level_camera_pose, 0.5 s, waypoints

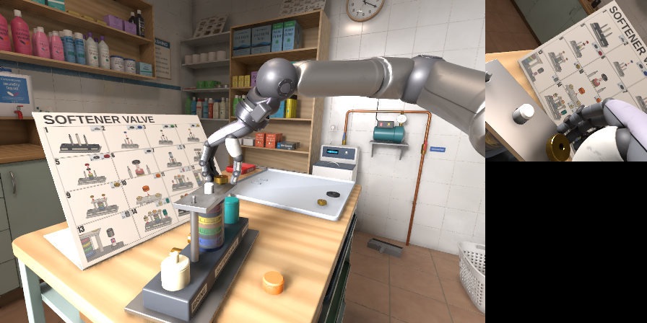R -37 119 439, 1 100 0, -94 1 35, 35, tips 13 16 104, 18 64 105, 3 63 106, -11 63 102. Base. Camera 271, 0 19 98, 100 -3 0
R491530360501600500406501535035t500500500i500500500m500500500r500500500 B500500500

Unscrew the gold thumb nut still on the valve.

R491530360500600500500500600026t500505500i500496500m501494499r500495500
